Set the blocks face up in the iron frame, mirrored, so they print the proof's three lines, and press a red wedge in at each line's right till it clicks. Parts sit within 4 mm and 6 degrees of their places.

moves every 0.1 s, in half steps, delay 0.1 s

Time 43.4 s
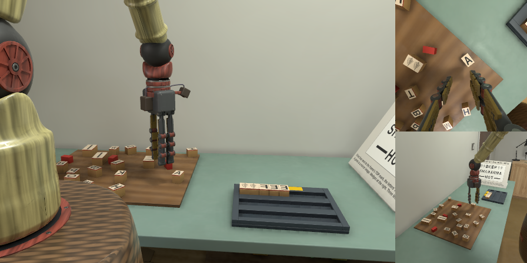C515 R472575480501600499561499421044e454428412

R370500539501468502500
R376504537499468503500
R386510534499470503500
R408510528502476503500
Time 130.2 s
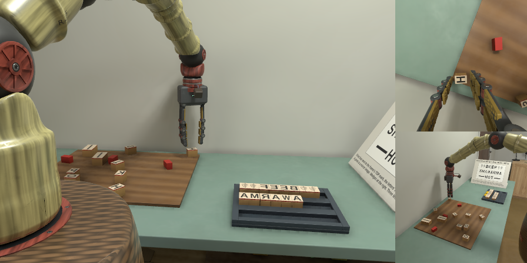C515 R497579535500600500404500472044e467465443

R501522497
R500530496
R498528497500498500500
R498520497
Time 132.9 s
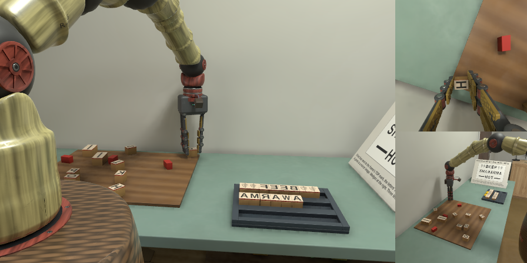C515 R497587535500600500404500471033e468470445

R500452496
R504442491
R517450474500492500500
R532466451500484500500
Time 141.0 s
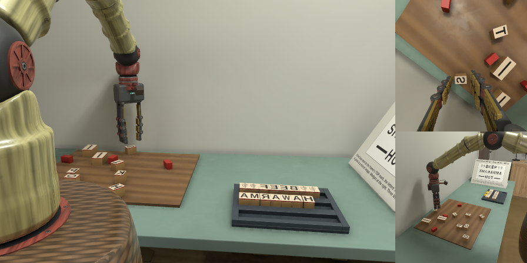C515 R444578542501600500420500440044e440463447

hold
hold
hold
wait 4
R501510497
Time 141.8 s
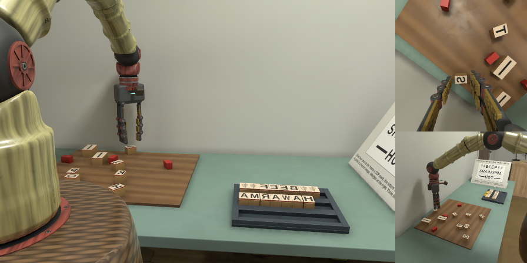C515 R444579542500600500419500441044e440463447

R501524497500498500500
R501532497
R501528497
R501520497
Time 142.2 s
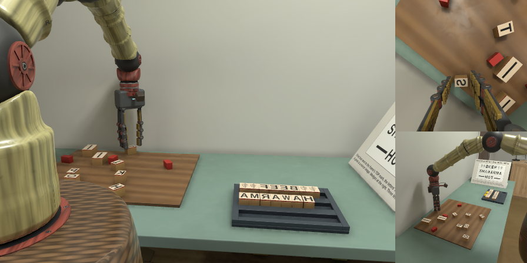C515 R444584542500600500420500440044e440466448

R501508497
R499500498
hold
R499496498500500500480
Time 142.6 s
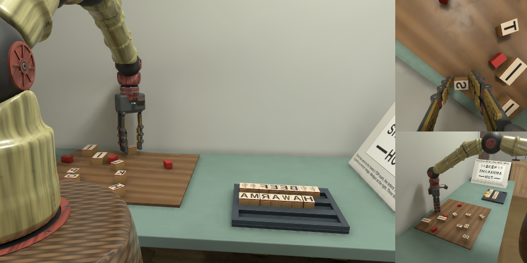C515 R444587542500600500420500440044e441468449

R501496497
hold
hold
hold
hold
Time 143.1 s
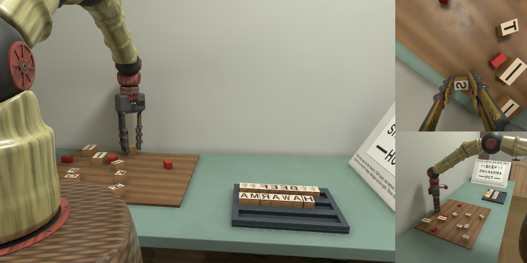C515 R444587542500600500420500440034e441468449

hold
hold
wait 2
R499486498
R499472498
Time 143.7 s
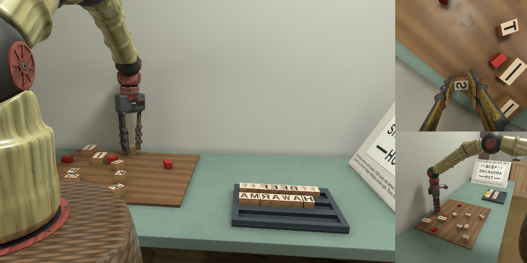C515 R444587542500600500420500440033e441468449

R501452497
R507442492
R525450476500496500500
R548468459500492500500
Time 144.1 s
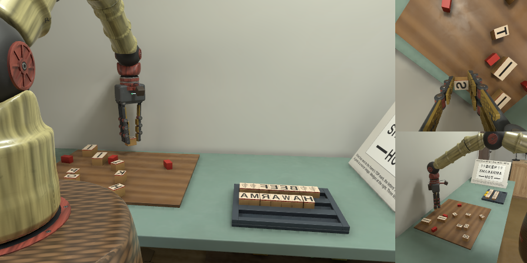C515 R445577541500600500420500440033e441463447

R573484439500486500500
R593492425500484500500
R601494416498482501500
R603496415498482501500
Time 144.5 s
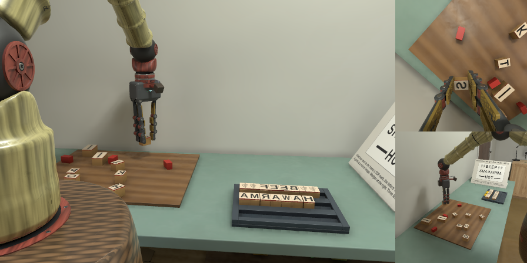C515 R462575528500600501427500432033e448452439

R603496415499482498500
R603496415499482498500
R601496416499482498500
R601498416499482498500
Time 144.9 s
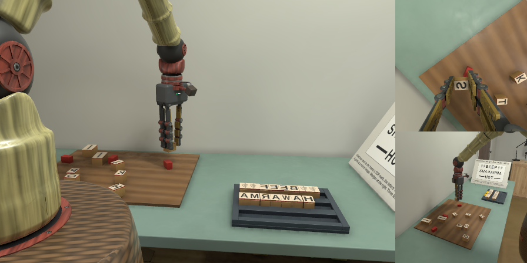C515 R484575510499600501437500423033e459443429

R601496416499482498500
R601496416499482498500
R600496414497482499500
R601496416497482499500
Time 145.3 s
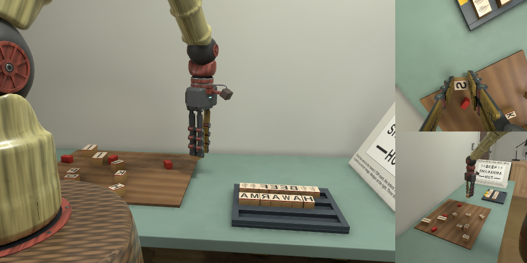C515 R506575492499600501448500415033e470438420

R601496416499482498500
R601496416499482498500
R600496414499482498500
R604494416499482498500
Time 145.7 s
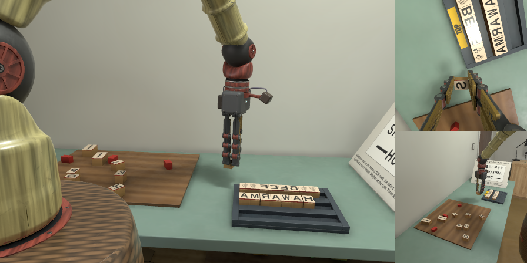C515 R528575474499600500460500408033e481436411

R604496416499482498500
R602496417499480498500
R601498416499482498500
R601502419499482498500
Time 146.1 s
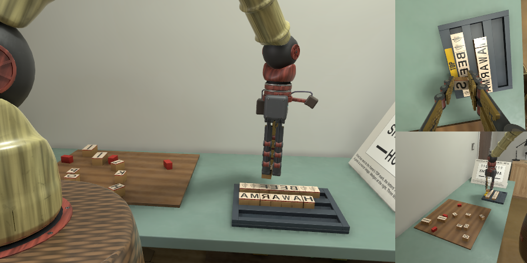C515 R548575458499600500472500404033e492437402

R592508424499484498500
R582508434501486497500
R562508448501488497500
R543506463499492498500
